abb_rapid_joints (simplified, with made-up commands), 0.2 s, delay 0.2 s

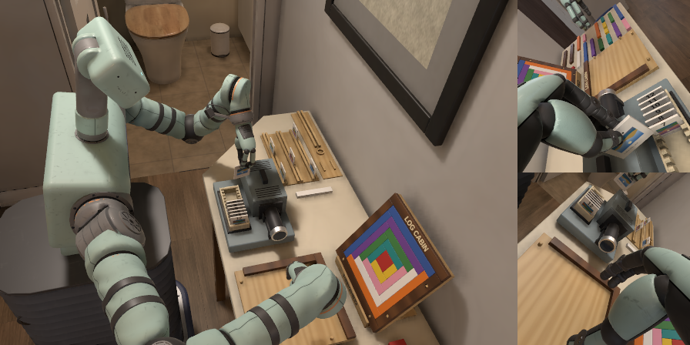R joints 47 99 -38 104 155 -77 -45, 442 -351 172, 0 0 -100, 18 98 0, 68, tips 13 -1 104, 18 80 105, 4 79 105. L joints 54 21 -12 119 120 -136 46, 426 47 189, -8 -6 -100, -24 97 -4, 0, tips 13 -32 104, 19 -43 106, 3 -43 105. Torso joints 178. Base. Camera 206 -782 1013, 22 67 -71, 96 -26 5
T_ROB_R: MoveAbsJ [47.5,98.9,-38.1,104.5,154.5,-77.4,-45.4], v10, fine, tool0;
T_ROB_R: g_MoveTo 68.1;
T_ROB_R: Set_thumb [12.7,-1.0,104.3];
T_ROB_R: Set_index [17.8,80.0,105.5];
T_ROB_R: Set_middle [3.7,79.5,105.4];
T_ROB_L: MoveAbsJ [53.9,21.0,-12.0,119.5,120.2,-136.4,45.8], v10, fine, tool0;
T_ROB_L: g_MoveTo 0.0;
T_ROB_L: Set_thumb [13.0,-31.5,104.3];
T_ROB_L: Set_index [18.7,-42.9,105.7];
T_ROB_L: Set_middle [3.1,-43.3,105.4];
Set_torso [178.2];
Set_base [0.0,0.0,0.0];

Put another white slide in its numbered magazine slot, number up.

T_ROB_R: MoveAbsJ [47.5,98.9,-38.1,104.5,154.5,-77.4,-45.3], v10, fine, tool0;
T_ROB_R: g_MoveTo 68.5;
T_ROB_R: Set_thumb [12.4,-1.9,105.1];
T_ROB_R: Set_index [17.9,80.4,105.5];
T_ROB_L: MoveAbsJ [44.6,13.6,-15.7,117.9,116.8,-136.4,29.7], v200, fine, tool0;
T_ROB_L: Set_thumb [13.6,-39.4,102.0];
T_ROB_L: Set_index [17.4,-37.8,104.0];
T_ROB_L: Set_middle [3.5,-39.6,103.5];
